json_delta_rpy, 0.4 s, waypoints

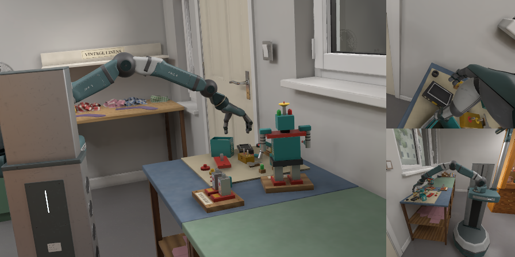R 220 -740 109, 19 -1 -98, -7 -100 -1, 78, tips 15 1 125, 24 93 125, 7 93 125. Base. Camera -1643 -431 557, 97 -6 -22, -8 -99 -8

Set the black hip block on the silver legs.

{"arm": {"position": {"x": 4.7, "y": -32.2, "z": -24.0}, "rotation": {"roll": -0.6, "pitch": -0.1, "yaw": -0.1}, "grip": 0.80, "thumb": {"thumb_x": 0.1, "thumb_y": 0.1, "thumb_z": 0.0}, "index": {"index_x": 0.0, "index_y": 0.2, "index_z": 0.0}, "middle": {"middle_x": 0.3, "middle_y": -0.1, "middle_z": -0.5}}}
